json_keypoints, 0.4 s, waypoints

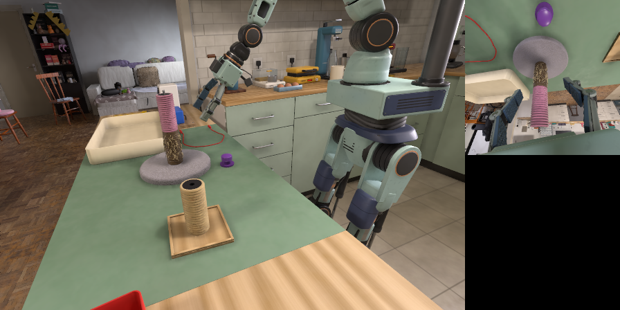R 573 -93 214, 62 -6 -78, -12 98 -16, 100. Base. Camera 627 731 409, -17 -90 -41, -98 21 -5
{"arm": {"points": [498.6, -86.7, 307.5, 580.4, -152.3, 223.7, 566.2, -34.4, 203.9]}, "base": [0.0, 0.0, 0.000]}

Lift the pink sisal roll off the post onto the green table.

{"arm": {"points": [519.3, -87.2, 307.8, 608.5, -159.1, 238.1, 616.8, -40.1, 228.7]}, "base": [0.0, -0.1, 0.000]}
